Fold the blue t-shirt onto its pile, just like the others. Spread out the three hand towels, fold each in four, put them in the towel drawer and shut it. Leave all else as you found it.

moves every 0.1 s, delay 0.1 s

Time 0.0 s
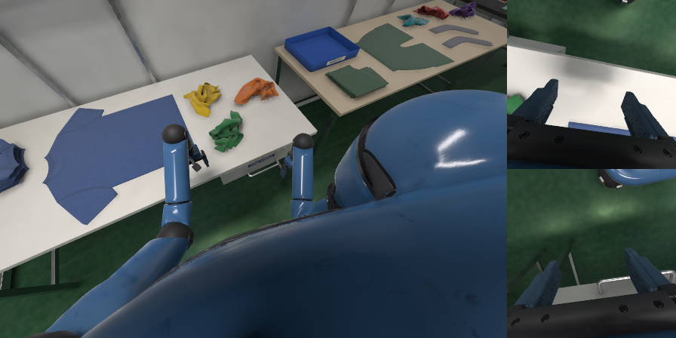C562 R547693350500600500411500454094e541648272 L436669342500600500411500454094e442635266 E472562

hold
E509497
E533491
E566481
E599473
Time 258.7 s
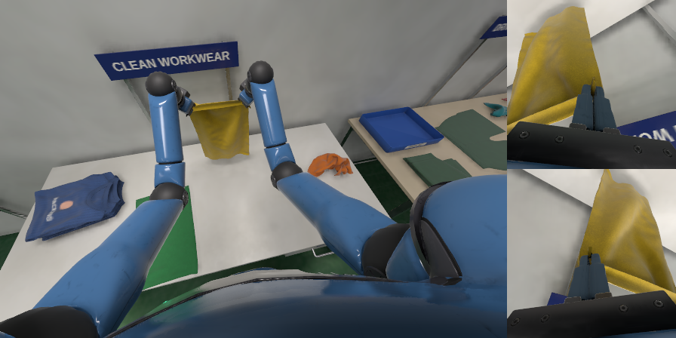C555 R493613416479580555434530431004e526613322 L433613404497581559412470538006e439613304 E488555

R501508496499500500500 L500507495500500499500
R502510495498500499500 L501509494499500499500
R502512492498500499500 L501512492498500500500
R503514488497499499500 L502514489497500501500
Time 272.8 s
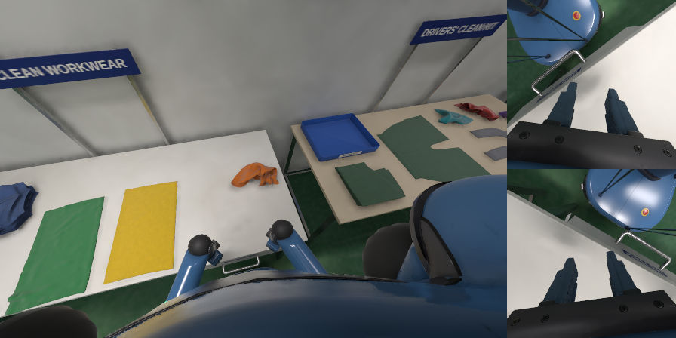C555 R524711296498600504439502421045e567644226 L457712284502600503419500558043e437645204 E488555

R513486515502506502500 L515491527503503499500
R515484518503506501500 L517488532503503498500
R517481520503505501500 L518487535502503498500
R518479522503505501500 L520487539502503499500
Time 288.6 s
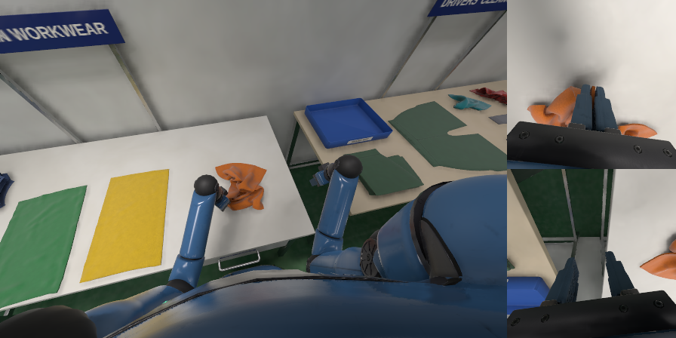C555 R568661348495593535407508464042e552649263 L466681328508599512422499563008e446649246 E488555

R483506495498491498500
R477508494497490498500
R470510492496490498500
R465512491496491499500
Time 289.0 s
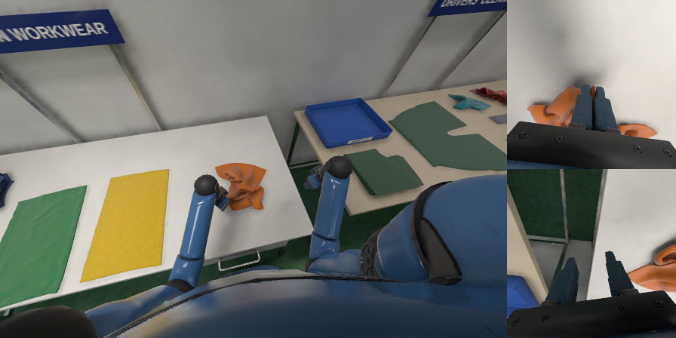C555 R560664346493595530413510451042e551650261 L466681328508599512422499563008e446649246 E488555

R461514490496491499500
R458515489495491498500
R456516489495491498500
R456516488496490499500
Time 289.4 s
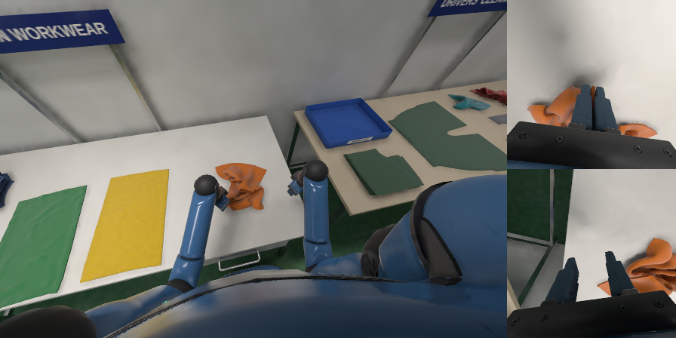C555 R542671341493597522421508439042e549650257 L466681328508599512422499563008e446649247 E488555

R456516488496490499500
R457515489496491499500
R460513490497491499500
R464512491497491499500
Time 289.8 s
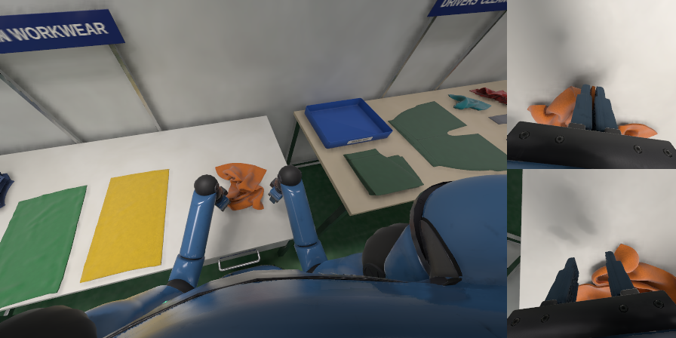C555 R523678336493599515431506428042e548650256 L466681328508599512422499563008e446649247 E488555

R469511492496491499500
R474509493496490499500
R482506495496490499500
R489503497496491499500
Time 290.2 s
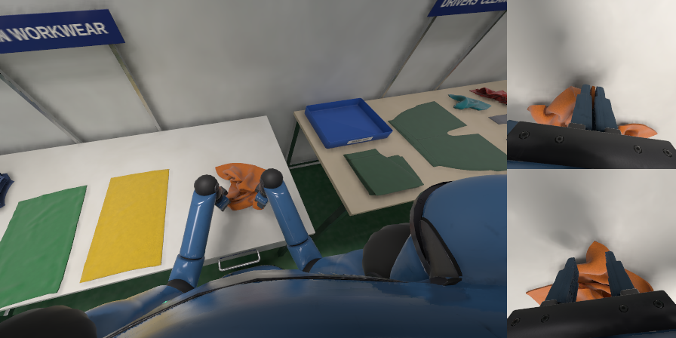C555 R510683333494599509443504418042e547650259 L466681328508599512422499563008e447649247 E488555

R495501498
hold
R500500500
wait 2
R500503500499500499500
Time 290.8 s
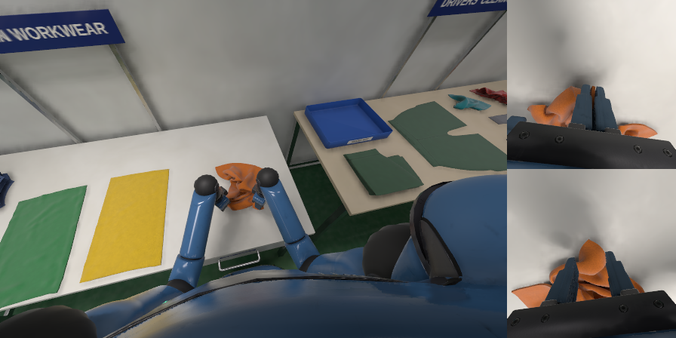C555 R508683332494600506448502415042e545649261 L466681328508599512422499563008e446649247 E488555

R500507500498500498503
R499511500498500497500
R499514500498500497500
R500516500497500497500
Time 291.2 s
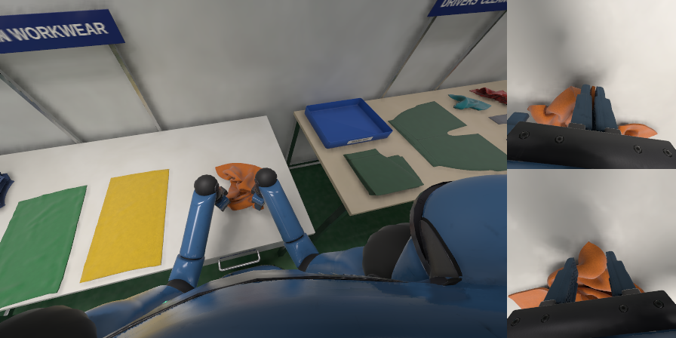C555 R508686333496600503448501415045e545649262 L466681328508599512422499563008e446649246 E488555

R500515500497500498500
R500513500499500499500
R500511500
R500509499
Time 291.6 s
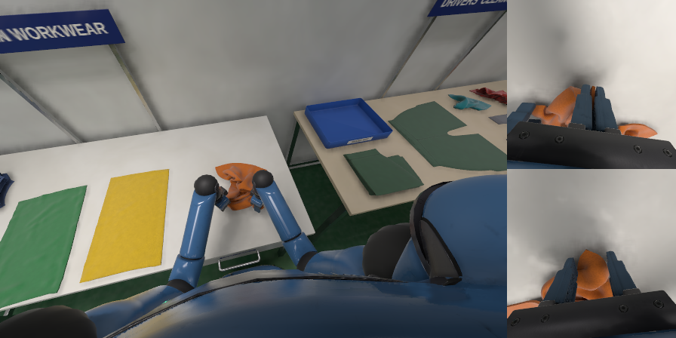C555 R508693333500600500448500415045e544649263 L466681328508599512422499563008e446649246 E488555

R500506500
hold
R501504499
hold
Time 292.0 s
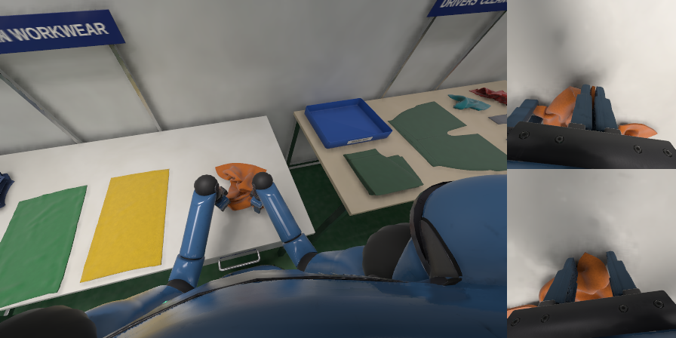C555 R508695333500600501448500415045e544649263 L466681328508599512422499563008e446649247 E488555

hold
R501504499499500500494
R502504499499500500490
R502504499498500499490
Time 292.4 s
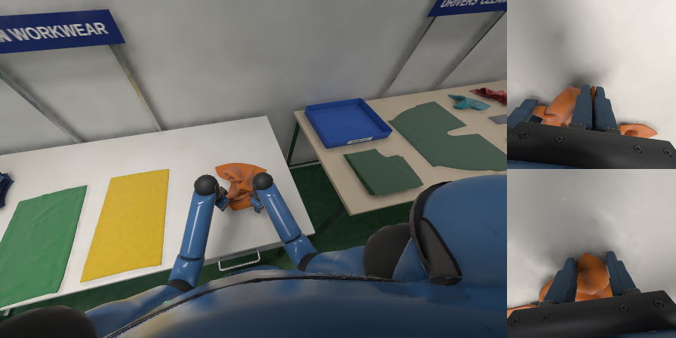C555 R508695333499600501448501415045e545649262 L466681328508599512422499563008e446649247 E488555

R502504498498500499490
R502504497499500500490
R502504497499500500490
R503504497498500500490
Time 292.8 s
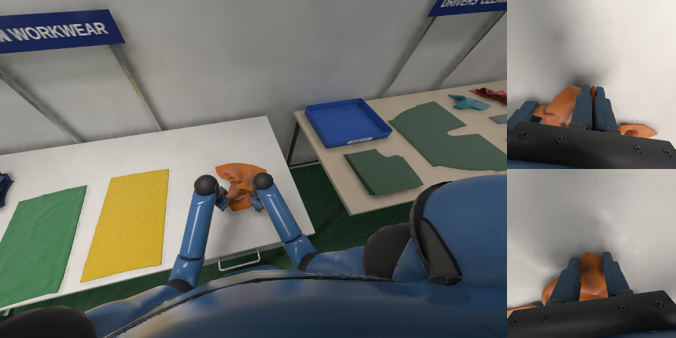C555 R508695333500600502448501415035e545649262 L466681328508599512422499563008e446649247 E488555

R503504497498500500490
R503504497498500499490
R502504497499500499492
R502504497499500499492
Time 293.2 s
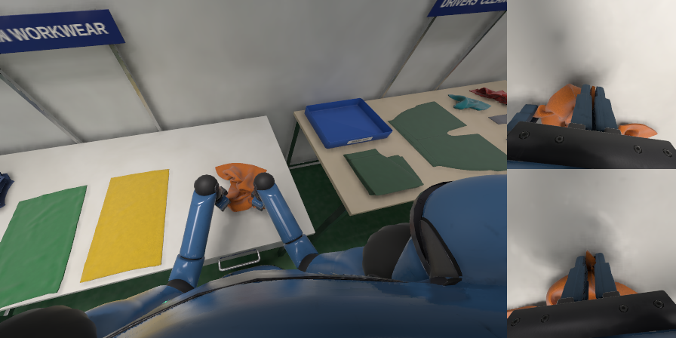C555 R509695333499600501448501415015e545649262 L466681328508599512422499563008e446649247 E488555

R502504497
R502504497
hold
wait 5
R501499499501500501500 L498499502501499500500
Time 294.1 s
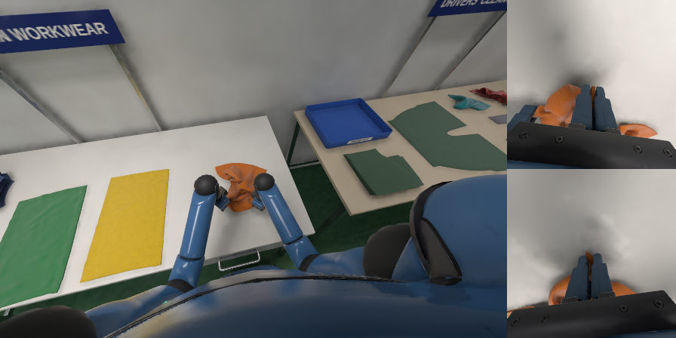C555 R509695332500600501448501415009e545649261 L466681328508599512422499563008e447649247 E488555

R501494500503501502500 L496497503502498500500
R500488503504502502500 L494495505503498500500
R499482504505502502500 L492494506504498500500
R498479505506502502500 L491492507505498501500
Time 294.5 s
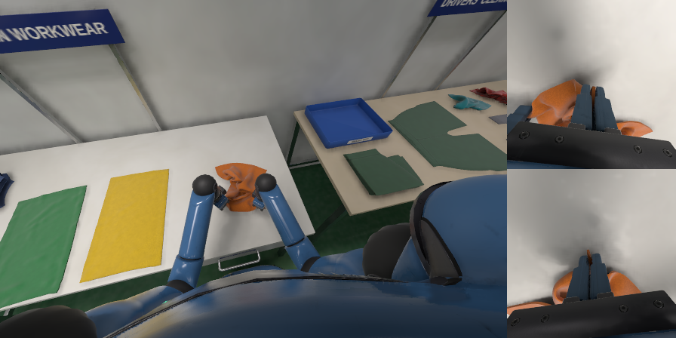C555 R509692332497600505446503416007e546650259 L465680329508598515421497561008e446649246 E488555

R498478507506501502500 L490488509506498501500
R498475510506500502500 L490484510506498501500
R497471513507501503500 L490480511506498501500
R496468514507501503500 L489476513506499501500
